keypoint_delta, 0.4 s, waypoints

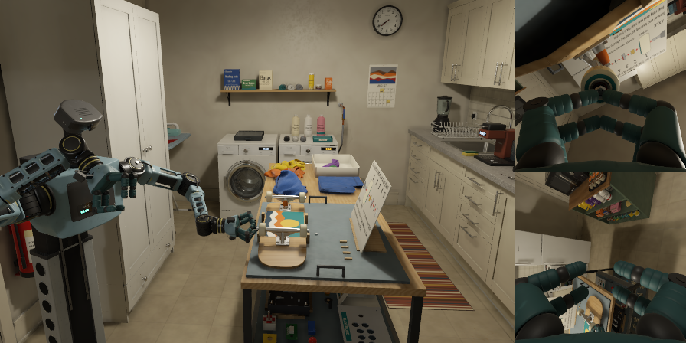R -343 346 934, 70 61 -37, -67 74 -6, 30, tips 19 -23 109, 19 23 109, -19 23 109, -19 -23 109. L -1 615 1411, 100 0 -9, 8 -51 86, 3, tips 19 10 109, 19 -9 109, -19 -5 107, -19 5 107. Base. Camera 738, 0 26 96, 100 1 0

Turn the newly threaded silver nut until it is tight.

R500500500503496501497503500t500500500i500500500m500500501r500500500 L499515490499495481502509521t500492494i500511491m500507494r500493494 B500500500
